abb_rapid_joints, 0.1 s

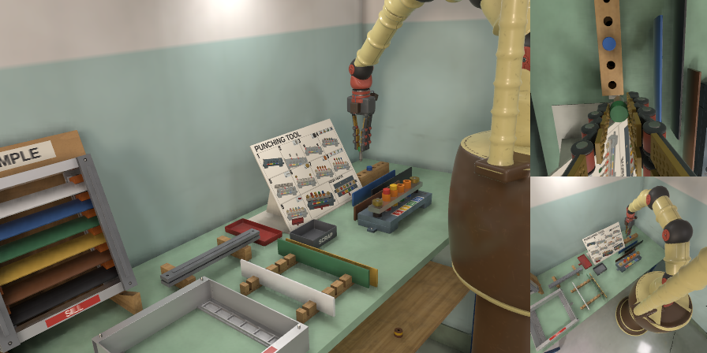R joints 4 45 28 61 0 45 -114, 748 -49 988, 0 0 -100, -94 -34 0, 20. Torso joints 416. Base. Camera -640 997 1483, 86 -40 -33, -44 -89 -7
MoveAbsJ [4.1,45.5,27.7,61.0,0.5,45.4,-114.5], vmax, fine, tool0;
g_MoveTo 20.1;
Set_torso [416.2];
Set_base [0.0,0.0,0.0];

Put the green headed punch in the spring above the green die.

MoveAbsJ [3.8,37.6,30.6,68.5,0.5,43.4,-114.2], vmax, fine, tool0;
g_MoveTo 0.3;
Set_base [0.3,-0.1,0.0];
